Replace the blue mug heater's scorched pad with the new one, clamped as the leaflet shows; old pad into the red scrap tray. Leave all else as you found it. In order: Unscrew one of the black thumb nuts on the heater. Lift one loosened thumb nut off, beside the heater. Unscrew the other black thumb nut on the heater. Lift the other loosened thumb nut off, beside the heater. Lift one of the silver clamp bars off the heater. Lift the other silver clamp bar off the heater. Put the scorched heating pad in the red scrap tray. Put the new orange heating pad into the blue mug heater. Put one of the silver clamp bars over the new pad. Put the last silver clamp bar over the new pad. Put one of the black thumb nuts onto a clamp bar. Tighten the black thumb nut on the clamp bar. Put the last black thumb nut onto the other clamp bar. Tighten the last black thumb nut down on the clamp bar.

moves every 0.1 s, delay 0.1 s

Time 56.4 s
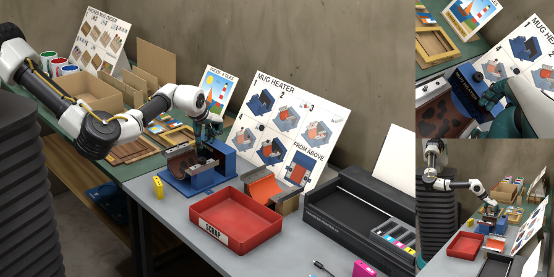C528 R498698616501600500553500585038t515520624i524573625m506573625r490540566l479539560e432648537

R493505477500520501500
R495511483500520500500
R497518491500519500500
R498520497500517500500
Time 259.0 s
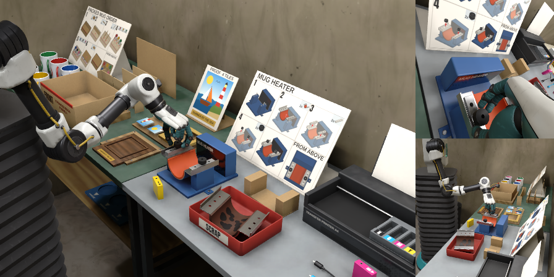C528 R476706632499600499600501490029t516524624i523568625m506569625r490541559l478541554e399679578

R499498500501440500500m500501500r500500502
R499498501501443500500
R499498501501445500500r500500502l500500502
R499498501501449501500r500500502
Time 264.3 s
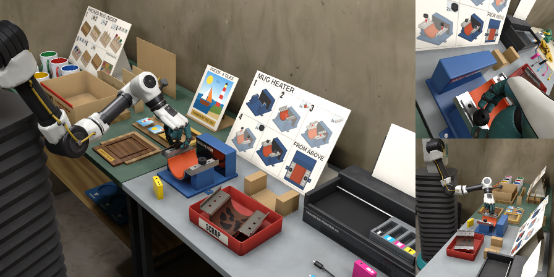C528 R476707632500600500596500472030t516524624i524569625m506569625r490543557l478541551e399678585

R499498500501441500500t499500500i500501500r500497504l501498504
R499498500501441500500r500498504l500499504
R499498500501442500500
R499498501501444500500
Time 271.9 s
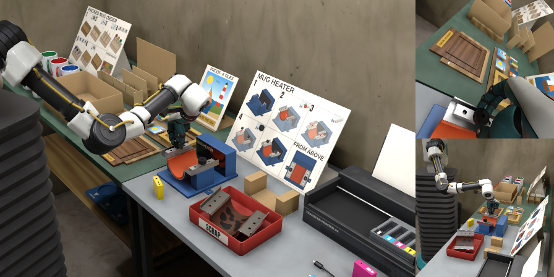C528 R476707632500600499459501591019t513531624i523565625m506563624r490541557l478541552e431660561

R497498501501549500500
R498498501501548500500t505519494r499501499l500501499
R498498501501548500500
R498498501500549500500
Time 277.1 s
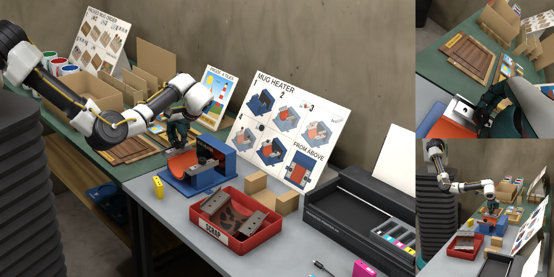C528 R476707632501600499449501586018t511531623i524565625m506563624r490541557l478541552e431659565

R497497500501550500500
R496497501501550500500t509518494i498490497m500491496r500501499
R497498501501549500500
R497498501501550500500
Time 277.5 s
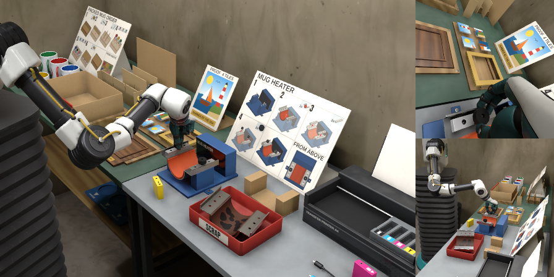C528 R476707632500600499515500599018t511531624i525566625m506563624r490542556l478542551e425662547

R498497501500551500500t511520493i496487496m500492497r499501499
R499497501500553500500
R501498501499557499500t514519494i494486496m500489496
R503498499499559498500
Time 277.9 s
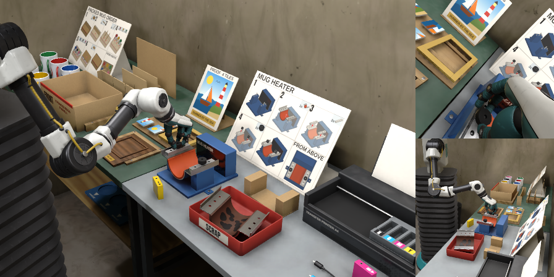C528 R475707633498600501575501567019t508532623i529565625m506566625r490543556l478542551e411672551

R501498500499561499500i497492498m500488495
R499498501499560499500
R499498501499559500500t504520493i498490497m500492496
R500498501499559500500
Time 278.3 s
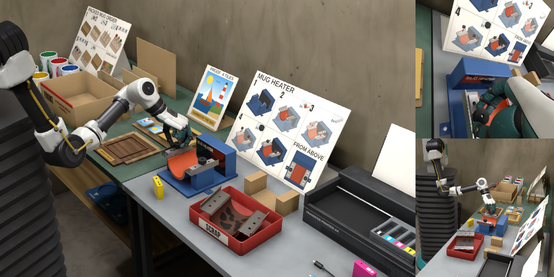C528 R476707632499600501600501491019t517530624i525565625m506563625r489543556l478542551e399679574

R500498501499560499500
R500498501499559499500
R500498501499546499500
R500497500499524500500
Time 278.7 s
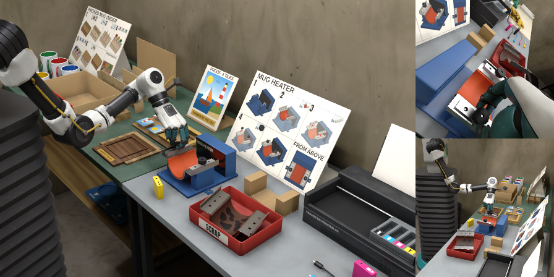C528 R475707632500600501563501422018t511531623i525564625m506564624r489543556l478542551e402674594

Rt510520493i497493497m500490496
hold
hold
Rt508514496i498495499m500492497
Rt502504499i500498500m500498499
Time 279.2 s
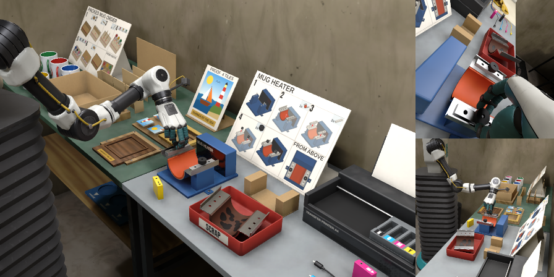C528 R476707633500600500554500416018t513531624i525563625m506564624r489543556l478542551e404671599

R499498499500496500500t500498500i500501500m500501500
R499498499500477500500t500496500i500503500m500504500
R499498499500457500500t500496500i500504500m500504500
R499498499500445499500
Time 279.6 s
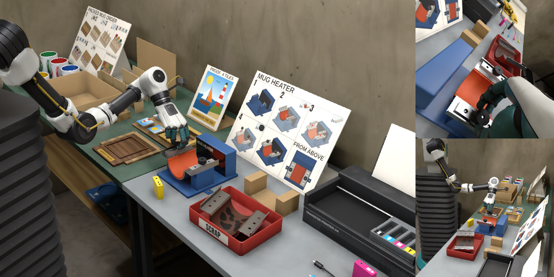C528 R476707632499600500569500428024t513527624i525566625m506567625r489543556l478542551e403673597

R499498500501442499500m500501500
R499498500501443500500t501499500r500499501l500499501
R499498500500443500500i499501500r500499502
R499499501500443500500t502499500m500501500r500500505l500499504
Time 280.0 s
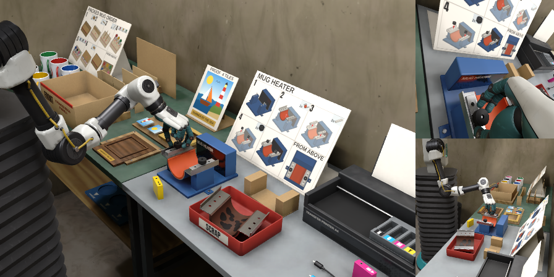C528 R476707632499600499600501499028t513525624i526568625m506569625r490542556l478541551e399679578

R499499501501443500500i498500500r500498510l501498508
R498498501501444500500t502506500i498497500m500498500r500499507
R498497500501448500500t501500500i499501500m500500501r500499505l501499505
R498497501502467501500t501507499i500497500m500497500r501500500l501500501
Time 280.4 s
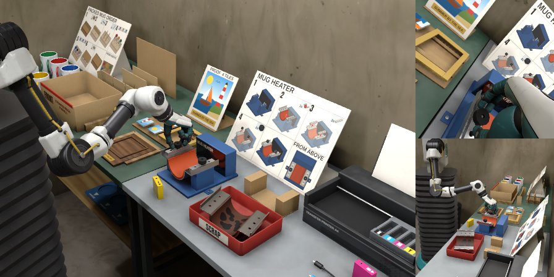C528 R476707632501600499571501570026t515527624i523567625m506568625r490540565l478539559e408675555

R499498501502486501500t501514496i499493498m500493498r500500497l501501498
Rt502520494i499489497m500490496r500500497
Rr500500497l501500497
Rr500500497l500500498
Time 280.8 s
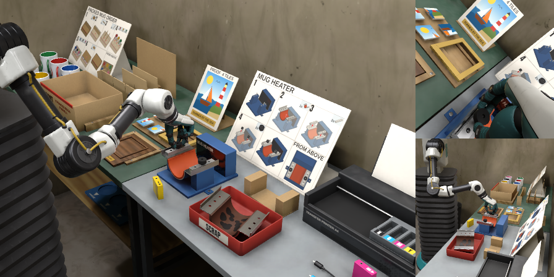C528 R476707632500600500555500584020t516530623i523565624m506565624r490540563l479540557e415669548

R500498501500503500500t501518495i499492498l500500498
R500498501500515500500r500500497l500500498
R499498501500528500500r500501497l500501498
R500498501500535500500
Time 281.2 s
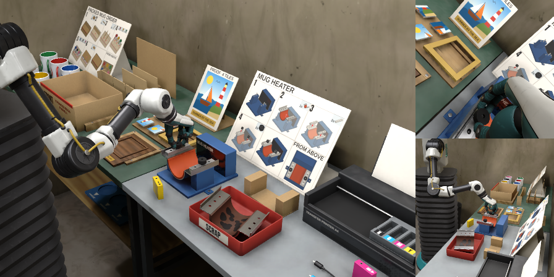C528 R476707632500600500565500576019t514530623i524564625m507566624r490540560l479540554e413671549

R500498501499535499500t505517494m499491497r500501498l500501498
R500498500499524499500
Rt510517494r500501498l500501498
R501498499
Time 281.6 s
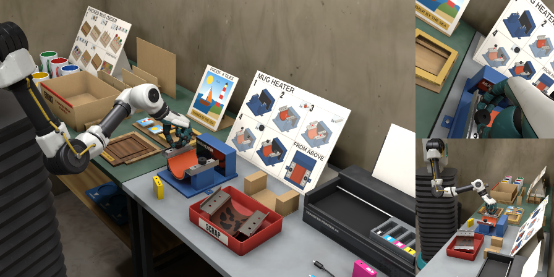C528 R475707633500600500589500545018t509531623i524562624m506566624r490541557l478541552e404677560

hold
Rt512518495r499501499
Rt506509498i499497499m500496499r500501500
Rt499500500i499500500m500500501r500500501
Rt500498500i500502500m500502500r500499500
hold
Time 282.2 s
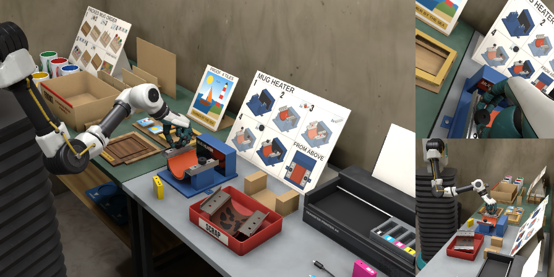C528 R475707633500600500589500545019t510530623i525563624m506566625r490543556l478542551e404677560

hold
Rm500499500
hold
hold
Rt499502500
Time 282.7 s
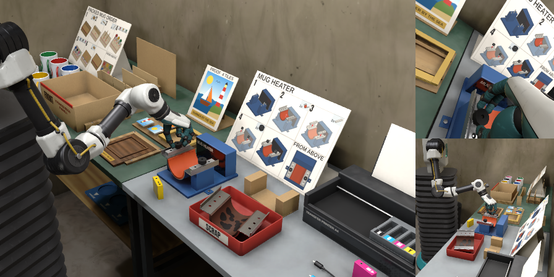C528 R476707632500600500590500544023t510528623i525565625m506566625r490542556l478542551e404677561

Ri500498500
R499500501t499502499
hold
Ri499498499
Rt501502499
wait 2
Rt506497502i499503501m500497501r500499510l501497509
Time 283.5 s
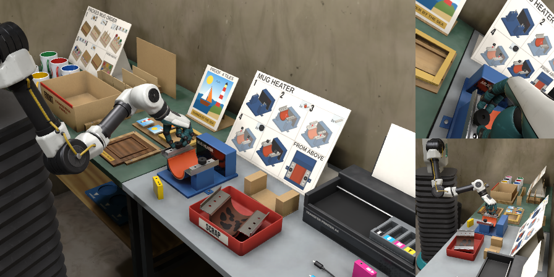C528 R476707632500600500590500545022t509529622i524565624m506566625r490542556l478542551e404677561

Rt506496502
Rm500496501
Rt502506500i500498500m500498499r500500502l500500501
Rt502514497i499494499m500495497r500500497l500500498
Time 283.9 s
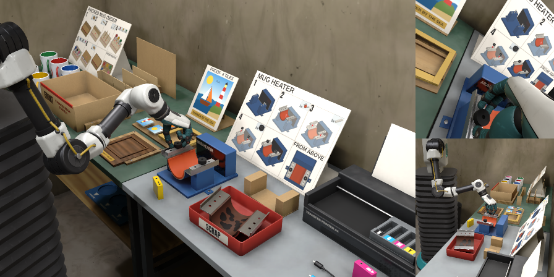C528 R476707632500600500590500545025t515525624i523567625m506564626r490540566l479539560e404677561

Rt502521494i499490498m500492496l501500497
Rt501512496i499495498m500495497r500500497
Rt501513496i500493498m500492497r500500497l501501497
R499498501500511500500
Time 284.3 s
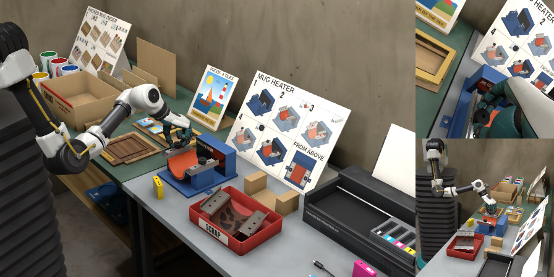C528 R476707632500600500590500545020t515529624i523565625m506564625r490540562l479539557e404677561

R499498501500530500500m500493498r500500497l500500498
R499498501500546500500r500501497l500500498
R499498501500552500500t504516496m499492497l500500498
R499498501499542500500t508518495i498494498m499489496r500501497l500501498
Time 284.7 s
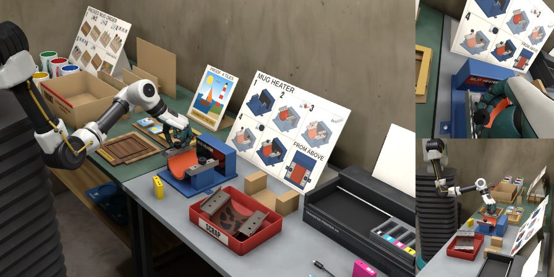C528 R476707632500600501600500502020t510529623i524563624m507565625r490541559l479539554e399679571

R499498499499523500500t509519494i498493498m499487494l500501498
Rm499485494r500501498
R499498498l500501499
Rt510519494r499501499l500501499
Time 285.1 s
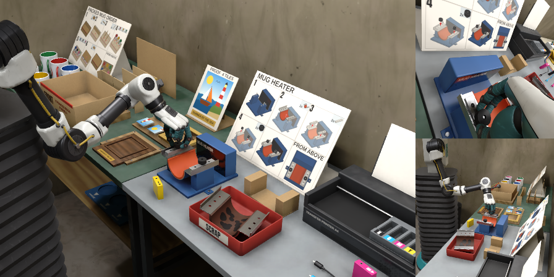C528 R476707633500600501596501474018t511530623i524562624m506565625r490542556l478540552e398679582

R499498499499503499500
R499498499499515500500
R499498499500526500500
R499498499500522500500t511519494m500488495r500501500
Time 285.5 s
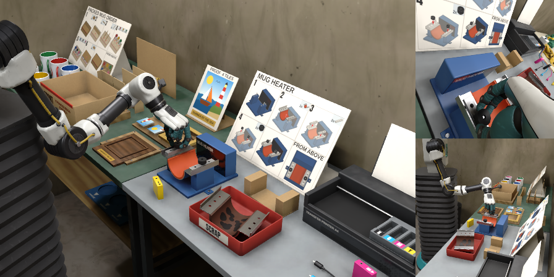C528 R476707633500600500593500462018t511530623i525562624m505565625r490542556l478541551e398678584

hold
Rt513519494
R498498498
hold
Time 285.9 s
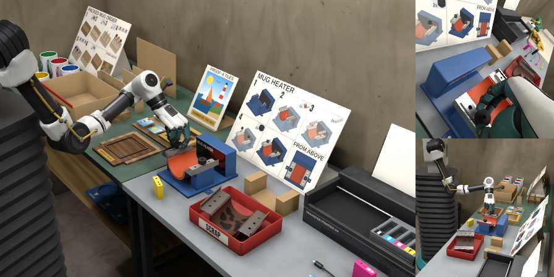C528 R476707633500600501586500450018t510530623i525561624m506565625r490543556l478541551e399677589

R498498498499511500500t514520494i497494498m500487495
R498498498499530500500
R498498499500534500500
R498498498500521500500
